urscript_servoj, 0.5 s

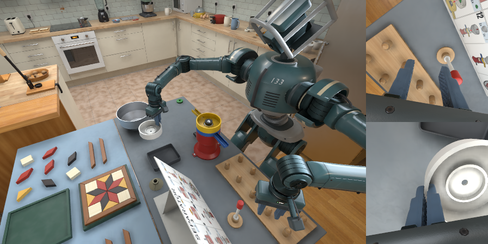R joints 84 49 -87 85 85 -88 -79, 524 -287 138, 1 0 -100, 90 43 1, 3. L joints 97 72 -93 108 -87 92 -100, 420 360 203, 1 -1 -100, 71 -71 1, 38. Torso joints 366. Base. Camera 751 469 779, -35 -69 -64, -88 47 -4
servoj([1.4616, 0.8499, -1.5162, 1.4880, 1.4918, -1.5274, -1.3819]) # right
rq_move(248) # right
servoj([1.6973, 1.2650, -1.6236, 1.8818, -1.5143, 1.6094, -1.7386]) # left
rq_move(168) # left
set_torso([0.366])
set_base([0.000, 0.000, 0.0000])

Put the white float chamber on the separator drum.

servoj([1.6134, 0.9185, -1.4739, 1.8485, 1.6294, -1.6835, -1.4009]) # right
rq_move(255) # right
servoj([1.7099, 1.2647, -1.6366, 1.8813, -1.5113, 1.6071, -1.7393]) # left
